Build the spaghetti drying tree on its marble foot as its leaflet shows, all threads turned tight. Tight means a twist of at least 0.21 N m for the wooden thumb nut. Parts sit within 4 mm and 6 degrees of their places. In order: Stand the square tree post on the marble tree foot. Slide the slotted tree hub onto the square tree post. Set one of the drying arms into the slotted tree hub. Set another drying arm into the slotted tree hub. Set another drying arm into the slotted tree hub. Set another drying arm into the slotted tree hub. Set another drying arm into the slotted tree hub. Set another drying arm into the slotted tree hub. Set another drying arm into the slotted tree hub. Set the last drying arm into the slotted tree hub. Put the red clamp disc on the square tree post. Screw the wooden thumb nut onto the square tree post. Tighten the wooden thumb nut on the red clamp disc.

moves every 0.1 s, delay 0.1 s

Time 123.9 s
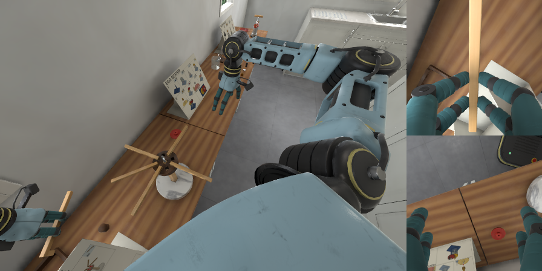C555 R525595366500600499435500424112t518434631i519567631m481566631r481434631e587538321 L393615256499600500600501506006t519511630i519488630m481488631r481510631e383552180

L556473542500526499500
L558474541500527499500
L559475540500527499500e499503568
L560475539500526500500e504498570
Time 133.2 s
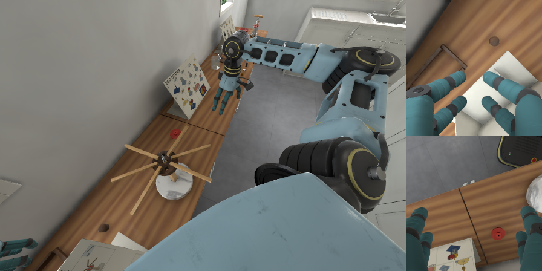C555 R525595366500600499435500424112t518434631i519567631m481566631r481434631e587538322 L372620230501600501592499539020t519518631i519482631m481482631r481518631e394543158

L458533442499476500500e511498486
L459533442499477501500
L460534443499478501500
L461534443500479501500
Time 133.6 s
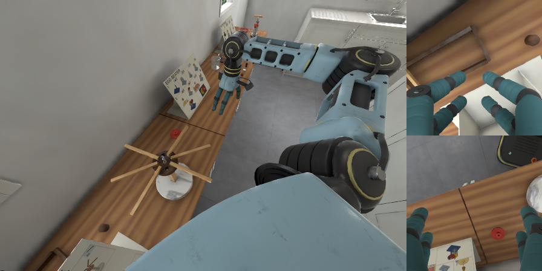C555 R525595366500600499435500424112t518434631i519567631m481566631r481434631e587538322 L358631210501600500577499564020t519518631i519482631m481482631r481518631e398543154

L462535443500480501500
L462535443500481501500
L464534444499482501500
L467532449499484501500
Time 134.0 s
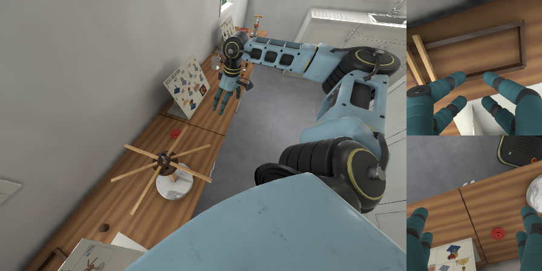C555 R525595366500600499435500424112t518434631i519567631m481566631r481434631e587538322 L344644190501600501560499580020t519518631i519482631m481482631r481518631e395544156

L471529454499487501500
L474526460500489501500
L480519470500492501500
L489511483
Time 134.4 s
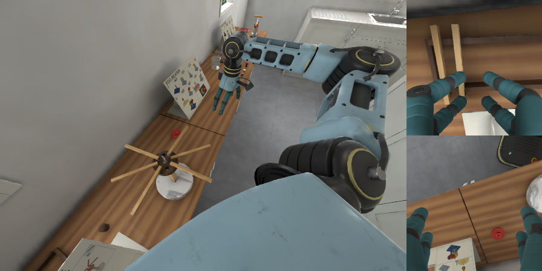C555 R525595366500600499435500424112t518434631i519567631m481566631r481434631e587538322 L335654174501600500546499589020t519518631i519482631m481482631r481518631e391550163

L496504494
hold
hold
hold
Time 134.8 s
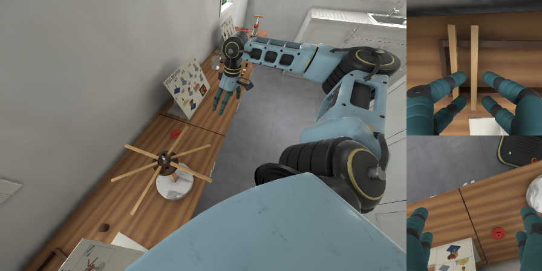C555 R525595366500600499435500424112t518434631i519567631m481566631r481434631e587538322 L332656171501600500544500590020t519518631i519482631m481482631r481518631e390551165

hold
hold
L502499502
L503499502
hold
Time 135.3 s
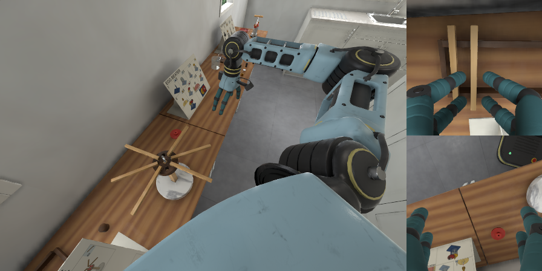C555 R525595366500600499435500424112t518434631i519567631m481566631r481434631e587538322 L333656172501600500544500590020t519518631i519482631m481482631r481518631e390551164

hold
hold
L505507497500500501500
L508515494
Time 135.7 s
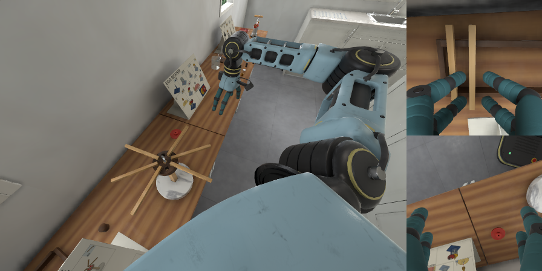C555 R525595366500600499435500424112t518434631i519567631m481566631r481434631e587538322 L333656172500600500544500590020t519518631i519482631m481482631r481518631e390551164

L511525493
L510531493
L507532496
L504528497
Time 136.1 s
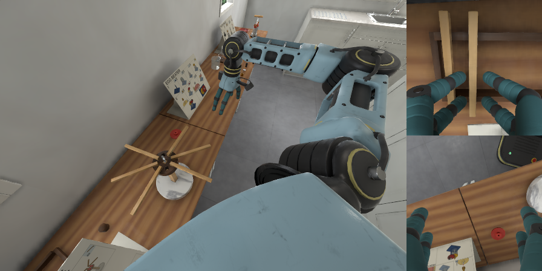C555 R525595366500600499435500424112t518434631i519567631m481566631r481434631e587538322 L336666170500600500544500590020t519518631i519482631m481482631r481518631e388555168

L502518499
hold
hold
L501499499
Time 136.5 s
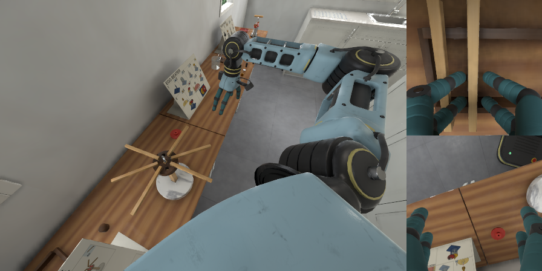C555 R525595366500600499435500424112t518434631i519567631m481566631r481434631e587538322 L337671170500600500544500590020t519518631i519482631m481482631r481518631e388558171

hold
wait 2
Lt500495500i500505500m500505500r500495500
hold
Lt500495500m500505500r500495500
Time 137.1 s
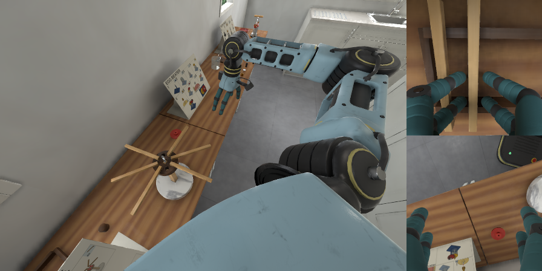C555 R525595366500600499435500424112t518434631i519567631m481566631r481434631e587538322 L336671170500600500544500590016t519516631i519483631m481484631r481516631e388558171

Lt500495500i500505500m500505500r500495500
Lt500495500i500505500m500505500r500495500
Lt500499500i500501500m500502500r500499500
Lt500495497i500508496m500509496r500492496
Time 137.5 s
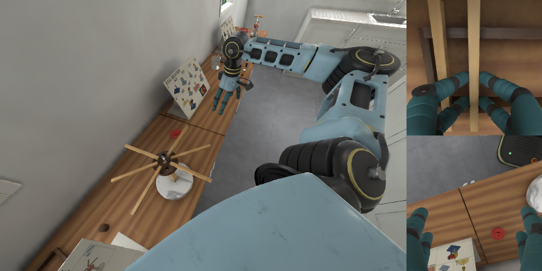C555 R525595366500600499435500424112t518434631i519567631m481566631r481434631e587538322 L336670170500600500544500590009t519512632i519487632m481487632r481513632e387558171

Lt500491495i500515492m500516492r500485492
Lt500488494i500520490m500520490r500480490
hold
L501494500i500518492m500518491
L501483500
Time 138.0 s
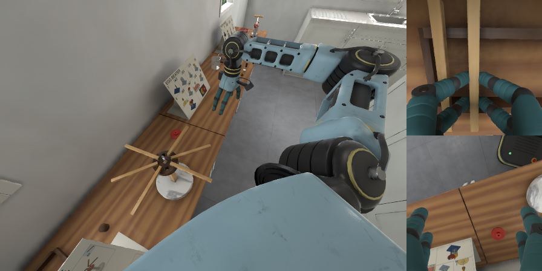C555 R525595366500600499435500424112t518434631i519567631m481566631r481434631e587538322 L336671170500600500544500590006t519511630i519488630m481489631r481511631e388558171

L502469500
L503457502500501500500
L508450512
L516449528500503500500e521474466
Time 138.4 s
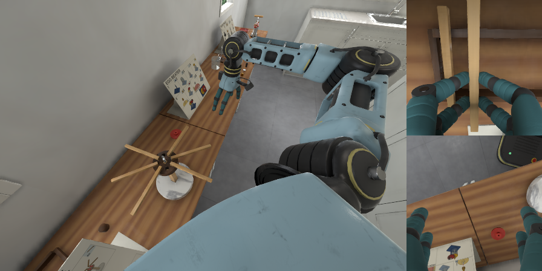C555 R525595366500600499435500424112t518434631i519567631m481566631r481434631e587538322 L337660170499600500544500590006t519511630i519488630m481489631r481511631e392549162

L523452544500504500500e521480472
L528459555500506500500e516487481
L531466561500506499500e509492490
L533472564500507499500e503497497
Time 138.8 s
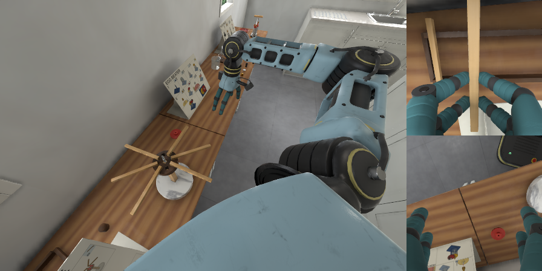C555 R525595366500600499435500424112t518434631i519567631m481566631r481434631e587538322 L344644185499600500549501587006t519511630i519488630m481489631r481511631e398543154

L534475565500507499500
L535478566501507499500
L536479566501507499500
L537480565501508499500
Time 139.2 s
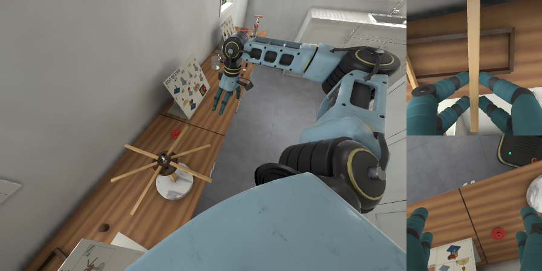C555 R525595366500600499435500424112t518434631i519567631m481566631r481434631e587538322 L355636208499600500556501583006t519511630i519488630m481489631r481511631e396543156

L539480564500508499500
L540480563500508499500
L541479562500508499500
L542478561501509500500
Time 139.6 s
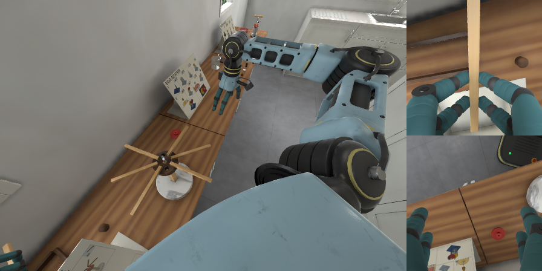C555 R525595366500600499435500424112t518434631i519567631m481566631r481434631e587538322 L368629230499600499563501577006t519511630i519488630m481489631r481511631e390547164

L543478559501509500500
L545478558501509500500
L546477557500509499500e481508551
L546476556500508499500e484507556
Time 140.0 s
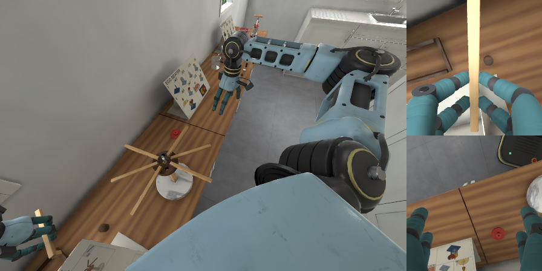C555 R525595366500600499435500424112t518434631i519567631m481566631r481434631e587538321 L383622251499600500571501570006t519511630i519488630m481489631r481511631e383551178

L547476555500508500500e487504559
L548477554500508500500
L549476554501509500500
L550475553501509499500
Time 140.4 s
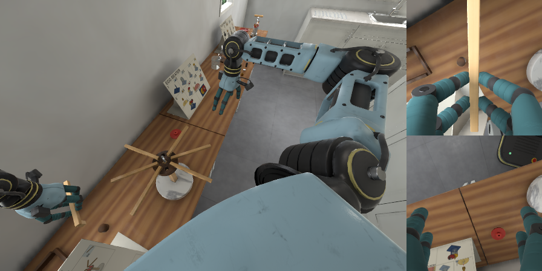C555 R525595366500600499435500424112t518434631i519567631m481566631r481434631e587538321 L399613270499600499578501563006t519511630i519488630m481489631r481511631e380552199

L550475552501508499500
L551476551501508499500
L551476551501508500500
L552478551501508500500
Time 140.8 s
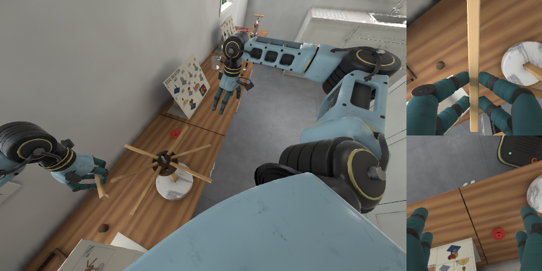C555 R525595366500600499435500424112t518434631i519567631m481566631r481434631e587538321 L416605288500600499584501555006t519511630i519488630m481489631r481511631e384552223

L552479552501507500500
L552481552501507500500
L552485552501506500500
L552491552501506500500
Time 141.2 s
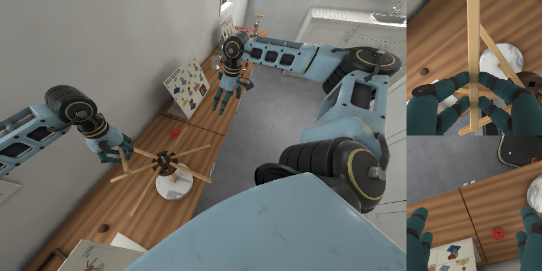C555 R525595365500600499435500424112t518434631i519567631m481566631r481434631e587538321 L434598307499600499588501547006t519511630i519488630m481489631r481511631e396549245

L548501547501505499500
L541514540502505499500
L528525527
L514530514502502500500
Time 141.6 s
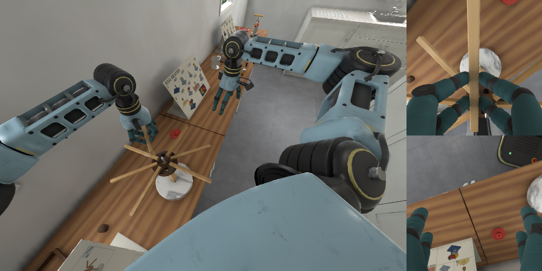C555 R525595365500600499435500424112t518434631i519567631m481566631r481434631e587538320 L450599323500600498591501541006t519511630i519488630m481489631r481511631e412549258

L504526505502501500500
L499516500
hold
hold
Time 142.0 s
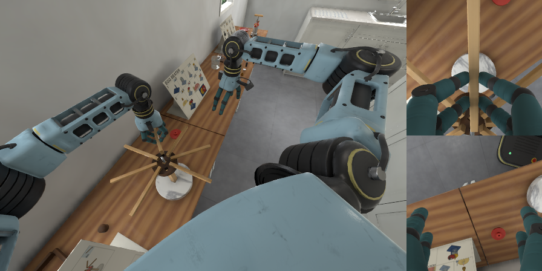C555 R525595365500600499435500424112t518434631i519567631m481566631r481434631e587538321 L452607326500600499592500540006t519511630i519488630m481489631r481511631e414552259

Lt500490496m500519490
hold
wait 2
L499499497
L498499497
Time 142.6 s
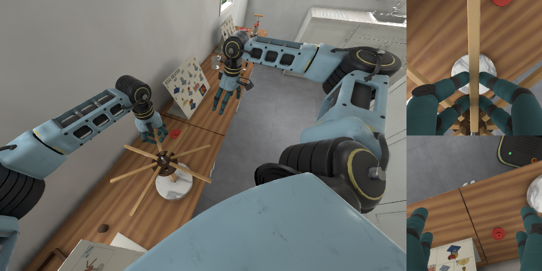C555 R525595365500600499435500424112t518434631i519567631m481566631r481434631e587538321 L452607326500600500591500540006t519511630i519488630m481489631r481512631e414552259

L499499497
hold
hold
L500500498500501500500
L501500497501502500500
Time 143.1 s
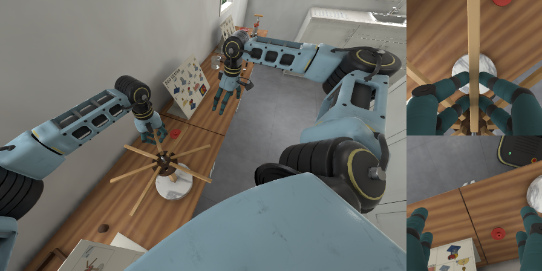C555 R525595365500600499435500424112t518434631i519567631m481566631r481434631e587538321 L452607325500600500591500540006t519511630i519488630m481489631r481512631e413552259

L501501496502503500500
L501503497
L500504498
L500505498
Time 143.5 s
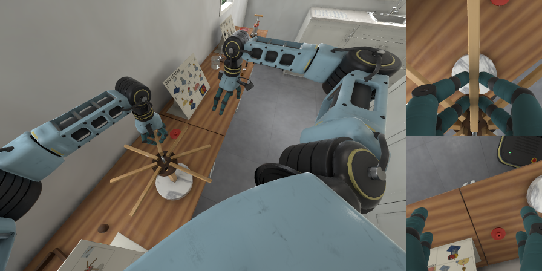C555 R525595365500600499435500424112t518434631i519567631m481566631r481434631e587538321 L452608325500600502593500538006t519511630i519488630m481489631r481512631e413553258

L500505498
L500506498
L499506498
L499505498
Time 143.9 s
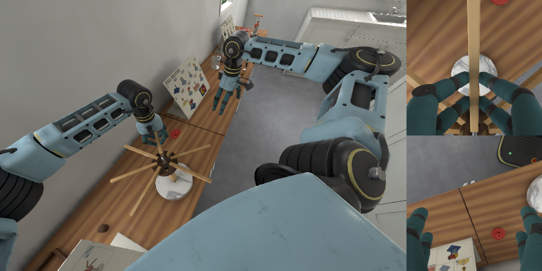C555 R525595365500600499435499424112t518434631i519567631m481566631r481434631e587538321 L452610325500600501593500538006t519511630i519488630m481489631r481512631e413554258

L499505498
L500505498
L500505498
L500505498
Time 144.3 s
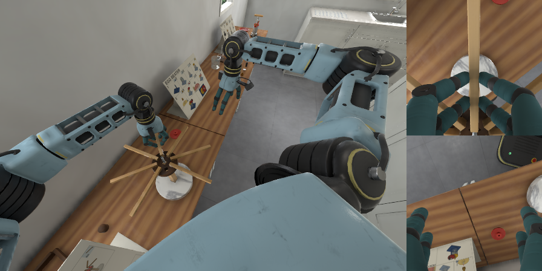C555 R525595365500600499435500424112t518434631i519567631m481566631r481434631e587538321 L452612325500600502593500538006t519511630i519488630m481489631r481512631e413555258

L500505498
L500506498
L500505498
hold
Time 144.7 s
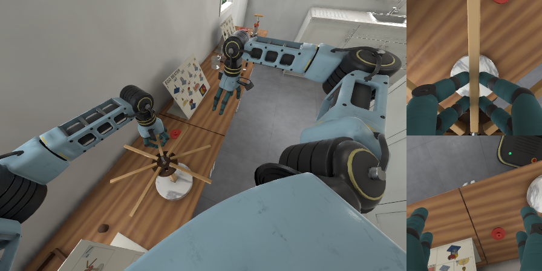C555 R525595365500600499435500424112t518434631i519567631m481566631r481434631e587538321 L452614325500600501593500538006t519511630i519488630m481489631r481512631e413556258

hold
hold
Lt500494498i500511496m500512495r500488495
Lt500499499i500502499m500502499r500498499
Lt500502500i500498500m500498500r500502500
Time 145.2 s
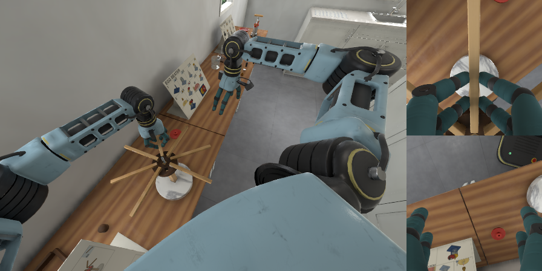C555 R525595365500600499435500424112t518434631i519567631m481566631r481434631e587538321 L452615325500600501593500538007t519511631i519488631m481489631r481512631e413556258

Lt500504500i500496500m500496500r500504500
Lt500504500i500496500m500496500r500504500
hold
Lt500502500m500497500r500502500
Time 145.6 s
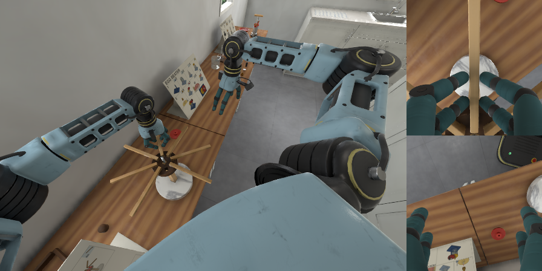C555 R525595365500600499435500424112t518434631i519567631m481566631r481434631e587538321 L452615325500600501593500538015t519516631i519484631m481485631r481516631e413556258

Lr500502500
Lt500501500i500499500
Li500499500m500499500
L500495499
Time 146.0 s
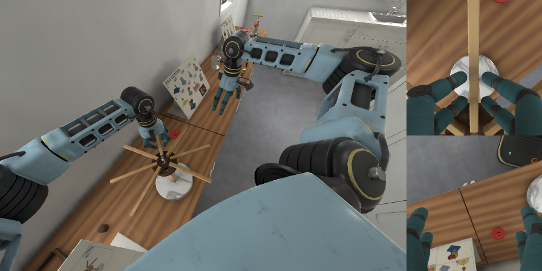C555 R525595365500600499435500424112t518434631i519567631m481566631r481434631e587538321 L452615325500600502593500538018t519517631i519483631m481483631r481518631e413556258

L500486499
L500474499
L499463498499500500500
L499458498t500501500
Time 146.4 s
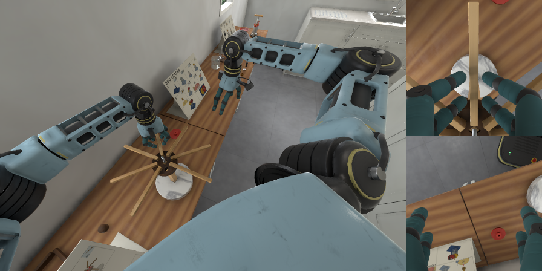C555 R525595365500600499435500424112t518434631i519567631m481566631r481434631e587538321 L452610325500600502593500538019t519517631i519482631m481482631r481518631e413552258

L500460498
L500469498499500500500
L500481498
hold
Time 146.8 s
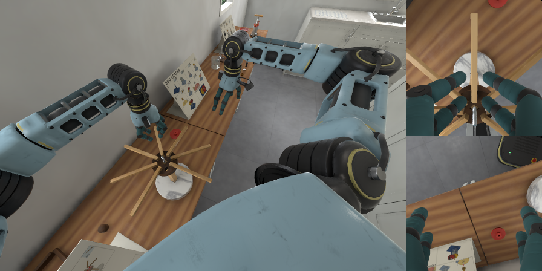C555 R525595365500600499435500424112t518434631i519567631m481566631r481434631e587538321 L452597325500600501593500538020t519518631i519482631m481482631r481518631e413547259

hold
hold
hold
B495505500
B485514500
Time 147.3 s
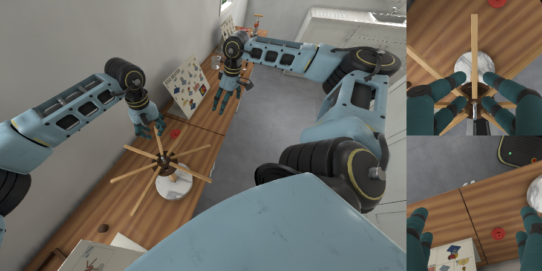C555 R525595365500600499435499424112t518434631i519567631m481566631r481434631e587538320 L452596325500600500593500538020t519518631i519482631m481482631r481518631e413547258

B473524501
B465532501
B460536501
B461536501
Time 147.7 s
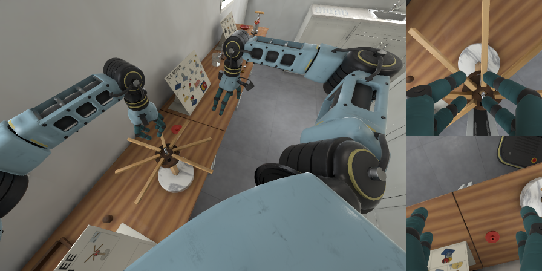C555 R524595364500600499435500424112t518434631i519567631m481566631r481434631e587538316 L452596324500600500593500538020t519518631i519482631m481482631r481518631e411547254

B467530501
B477521501
B490509500
L502501505
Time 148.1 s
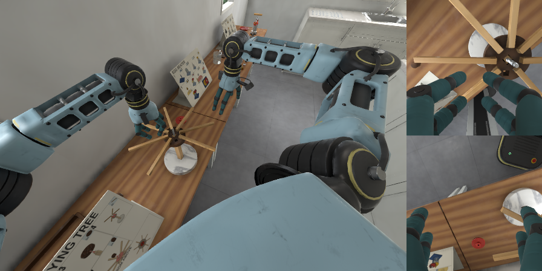C554 R525594367500600500435500424112t518434631i519567631m481566631r481434631e587538323 L452596326500600501593500538020t519518631i519482631m481482631r481518631e414547262

hold
hold
hold
hold
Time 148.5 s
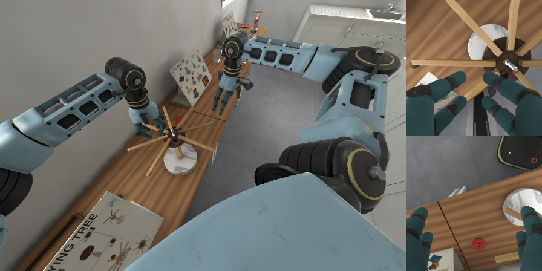C555 R525595365500600499435499424112t518434631i519567631m481566631r481434631e587538319 L452596325500600500593500538020t519518631i519482631m481482631r481518631e413547257

hold
hold
hold
hold
